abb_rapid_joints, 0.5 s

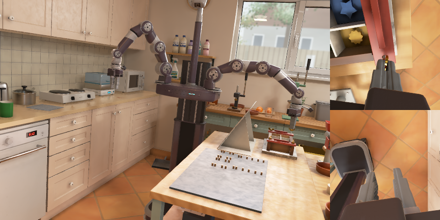R joints 44 23 5 115 1 37 -44, 320 -433 262, 0 0 -100, 0 -100 0, 27. L joints 94 62 14 50 0 53 157, 21 730 133, 0 0 -100, -94 33 0, 3. Torso joints 870. Base. Camera 2015 587 486, -92 -34 -18, -37 93 10
T_ROB_R: MoveAbsJ [43.5,23.2,5.4,114.9,0.5,36.6,-43.7], vmax, fine, tool0;
T_ROB_R: g_MoveTo 26.8;
T_ROB_L: MoveAbsJ [94.1,62.5,13.7,50.4,-0.1,53.2,156.8], vmax, fine, tool0;
T_ROB_L: g_MoveTo 3.1;
Set_torso [870.2];
Set_base [0.0,0.0,0.0];

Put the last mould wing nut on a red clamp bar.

T_ROB_L: MoveAbsJ [94.0,63.5,14.0,50.0,-0.1,52.4,156.5], vmax, fine, tool0;
T_ROB_L: g_MoveTo 0.1;
Set_base [-0.1,0.0,0.0];
